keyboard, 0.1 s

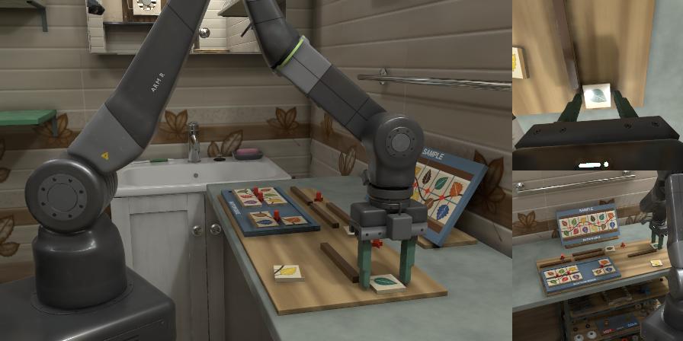R 205 337 721, 0 100 0, 98 0 21, 60. Base. Camera 1215, 0 22 98, 100 1 0

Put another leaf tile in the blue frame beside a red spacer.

> x11
